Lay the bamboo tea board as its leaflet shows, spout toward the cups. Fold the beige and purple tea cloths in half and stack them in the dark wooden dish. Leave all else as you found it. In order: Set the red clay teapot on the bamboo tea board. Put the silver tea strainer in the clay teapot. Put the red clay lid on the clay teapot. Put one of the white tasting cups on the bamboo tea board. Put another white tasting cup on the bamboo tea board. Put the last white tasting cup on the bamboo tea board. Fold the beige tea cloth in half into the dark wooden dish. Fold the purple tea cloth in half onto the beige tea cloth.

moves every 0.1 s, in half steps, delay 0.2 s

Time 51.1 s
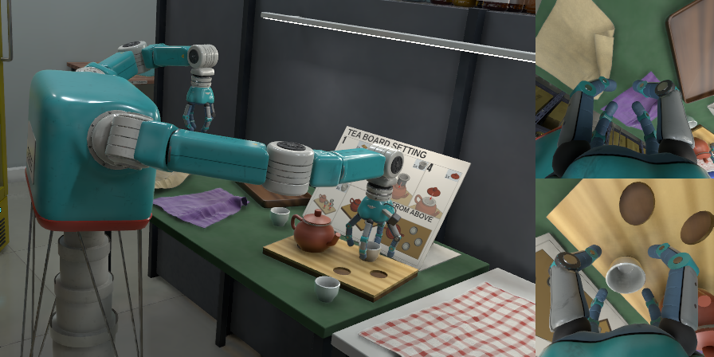C518 R573650591500600500412500547083t500452624i548500623m500548623r452500623e516592545 L456616715500600500576500565035t500524623i524500623m500476623r476500623e399574757

R498476500
R498458500
R498434500
R493416505
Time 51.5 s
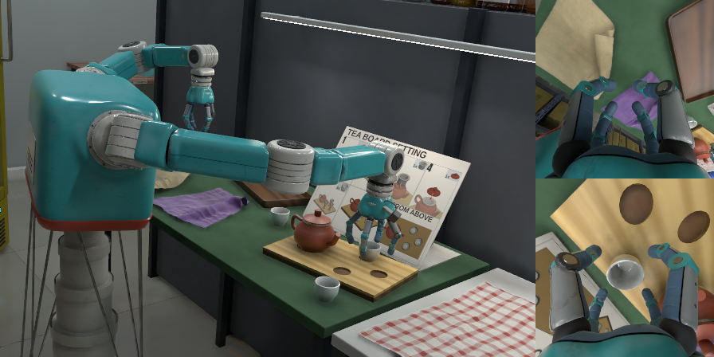C518 R573647591500600500412500547083t500452624i548500623m500548623r452500623e517591545 L456616715500600500576500565035t500524623i524500623m500476623r476500623e399574757

R480408520
R462416536
R442444554
R429470567
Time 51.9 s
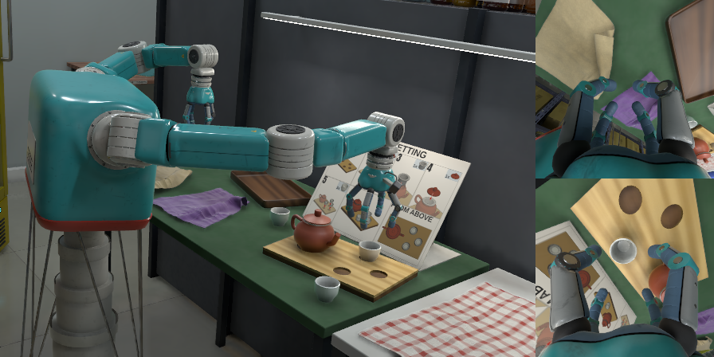C518 R570630593500600500412500547083t500452624i548500623m500548623r452500623e517583545 L456616715500600500576500565035t500524623i524500623m500476623r476500623e399574757

R424488574500500500500
R422494574
R422496574
R424498574
